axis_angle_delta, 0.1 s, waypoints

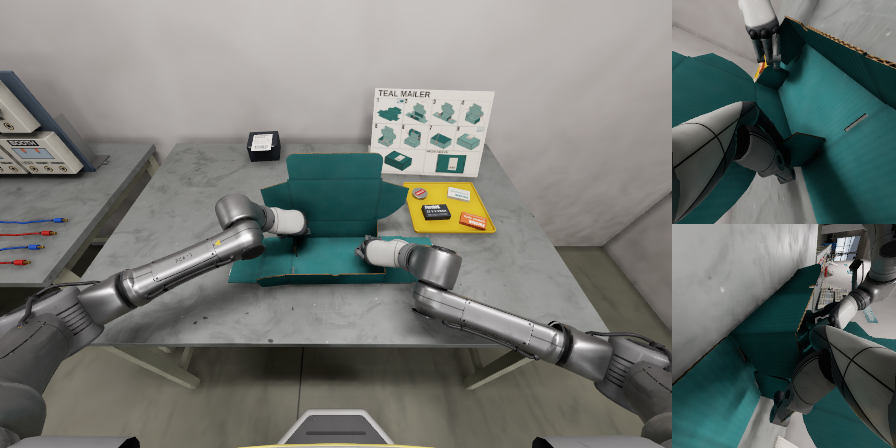R 577 -115 56, 79 -6 -62, 4 100 -5, 26, tips 15 21 122, 17 80 124, 7 47 80, -11 44 71. L 623 122 54, 46 7 -89, -15 99 0, 0, tips 18 -41 121, 20 -55 121, 7 -48 68, -12 -46 60. Base. Head 0 49. Camera 129 0 670, 66 0 -76, 0 -100 0

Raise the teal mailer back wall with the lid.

right position: 2.1 -0.5 -1.5; rotation: 0.48 -0.81 0.34 0.2; gripper: 1.7; thumb: 0.1 0.7 0.0; index: 0.2 -0.7 0.0; middle: 0.0 0.0 0.0; ring: 0.0 0.0 -0.1
left position: 0.0 0.0 -1.3; rotation: 0.09 0.95 -0.31 0.7; thumb: 0.2 -2.3 -1.0; index: 0.4 1.9 -1.1; middle: 0.0 0.0 0.0; ring: 0.0 0.0 0.0
base: 0.0 0.0 0.0
head: 0.1 0.0
